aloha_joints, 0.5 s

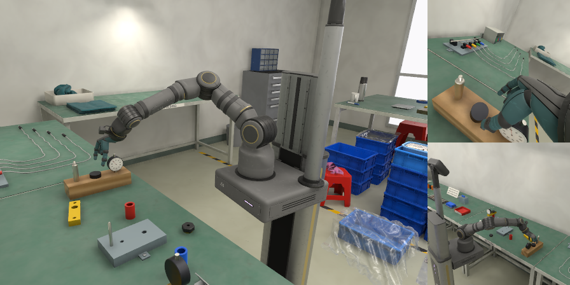R joints -107 -55 -114 92 82 -56 -66, 545 -299 908, 34 6 -94, 16 -99 0, 39, tips 12 4 105, 12 74 106, 5 36 62. Torso joints 510. Base. Camera 744 762 1324, -52 -79 -32, -84 54 3
[-1.866, -0.963, -1.986, 1.606, 1.439, -0.972, -1.159, 0.48, 0.012, 0.004, 0.105, 0.012, 0.074, 0.106, 0.005, 0.036, 0.062, 0.510, 0.000, 0.000, 0.000]

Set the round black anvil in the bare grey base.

[-1.919, -1.008, -2.026, 1.583, 1.389, -0.973, -1.106, 0.44, 0.012, 0.006, 0.105, 0.012, 0.071, 0.106, 0.006, 0.036, 0.063, 0.510, 0.000, 0.000, 0.000]
